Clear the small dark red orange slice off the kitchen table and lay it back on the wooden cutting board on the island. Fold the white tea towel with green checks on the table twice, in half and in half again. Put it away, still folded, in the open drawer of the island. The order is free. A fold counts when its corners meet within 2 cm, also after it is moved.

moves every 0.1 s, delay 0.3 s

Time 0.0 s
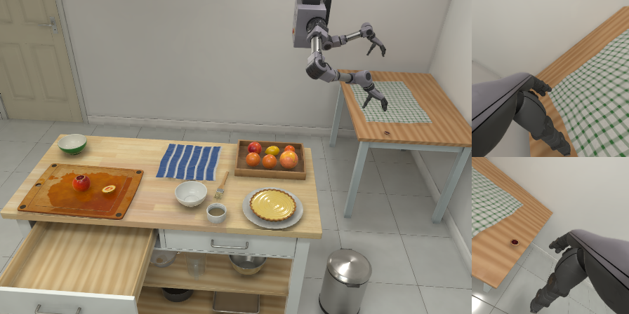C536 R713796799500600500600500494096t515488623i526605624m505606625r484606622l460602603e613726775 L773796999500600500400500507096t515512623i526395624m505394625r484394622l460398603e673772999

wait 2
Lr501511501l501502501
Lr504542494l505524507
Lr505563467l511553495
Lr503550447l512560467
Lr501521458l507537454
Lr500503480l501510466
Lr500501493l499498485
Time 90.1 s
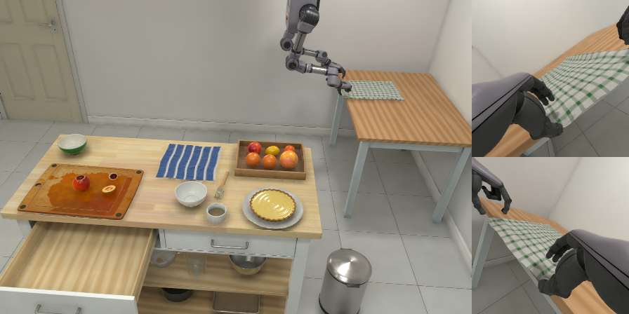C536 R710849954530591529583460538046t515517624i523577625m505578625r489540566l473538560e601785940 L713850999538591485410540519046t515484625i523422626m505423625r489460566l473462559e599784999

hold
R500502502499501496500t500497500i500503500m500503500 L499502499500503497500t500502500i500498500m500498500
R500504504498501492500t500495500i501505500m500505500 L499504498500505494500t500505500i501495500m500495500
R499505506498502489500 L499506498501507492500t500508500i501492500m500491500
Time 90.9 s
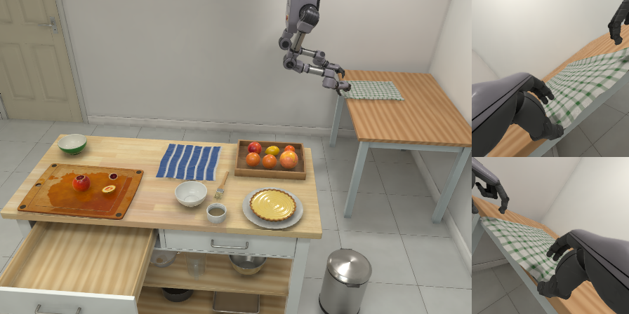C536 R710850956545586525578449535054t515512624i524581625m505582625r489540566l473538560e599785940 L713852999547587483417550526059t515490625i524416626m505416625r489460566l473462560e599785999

R502514505498501493500 L501514497500505495500
R504517505 L503518499500503497500
R504518504 L504519499
R503512503 L503513500
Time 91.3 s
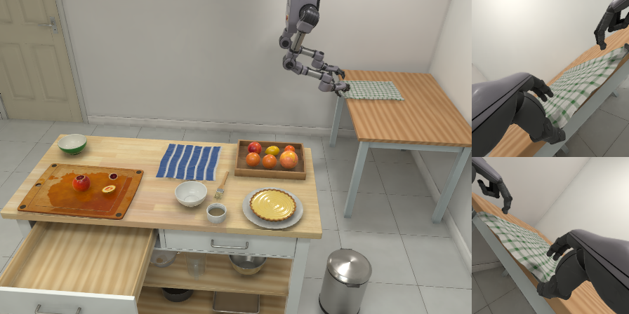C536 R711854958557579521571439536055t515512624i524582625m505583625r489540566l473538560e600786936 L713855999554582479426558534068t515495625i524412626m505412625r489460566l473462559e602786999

hold
hold
hold
R505501500 L505501499
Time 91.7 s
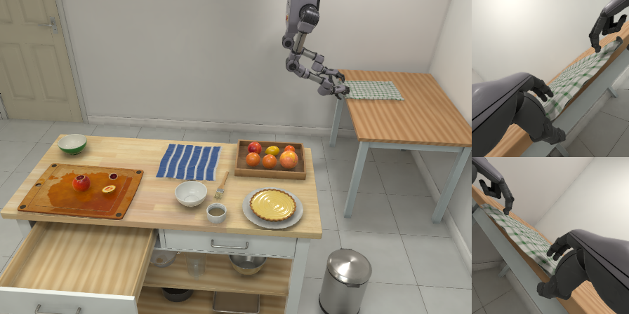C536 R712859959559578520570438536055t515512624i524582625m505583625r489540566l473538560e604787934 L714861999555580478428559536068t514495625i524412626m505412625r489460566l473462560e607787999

R510501499 L511501499
R513500499 L515500498
R513498499 L515498499
R509495500 L511495499
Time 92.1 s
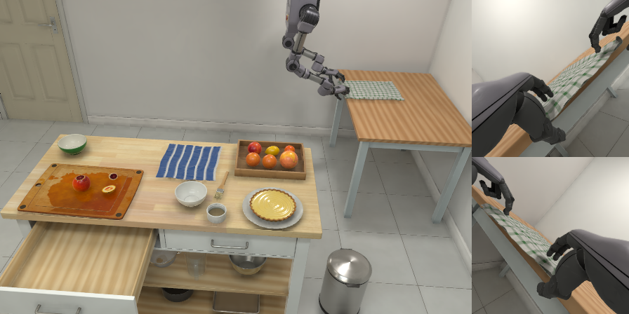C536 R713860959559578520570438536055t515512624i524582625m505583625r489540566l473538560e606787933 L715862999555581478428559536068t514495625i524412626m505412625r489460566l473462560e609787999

R506490500 L507491499
R503487500 L504488499
R502486500 L501486500
R502488500 L501485500
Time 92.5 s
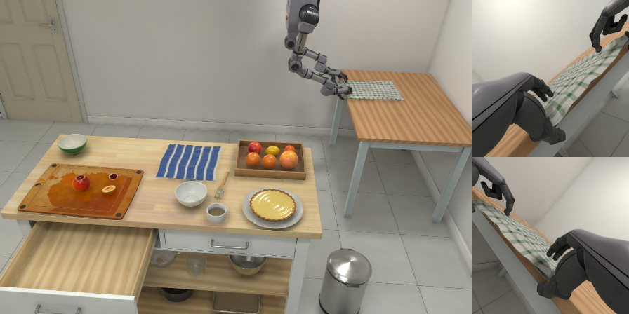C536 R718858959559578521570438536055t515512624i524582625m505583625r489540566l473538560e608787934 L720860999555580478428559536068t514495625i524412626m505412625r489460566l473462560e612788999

R503492500 L501487500
R503496499 L501492500
hold
hold
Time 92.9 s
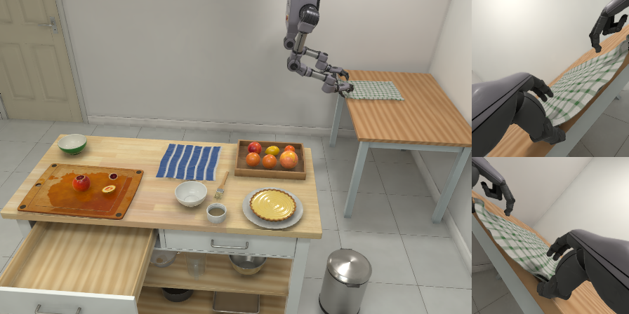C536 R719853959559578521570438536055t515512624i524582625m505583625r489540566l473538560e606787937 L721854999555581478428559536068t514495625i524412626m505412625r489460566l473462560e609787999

hold
R499501500t500505500i500497500m500497500 L500501500t501499500i500502500m500503500
R498502500t500506500i500495500m500495500 L499501501t501497500i500504500m500505500
R498502499 L498502501m500505500
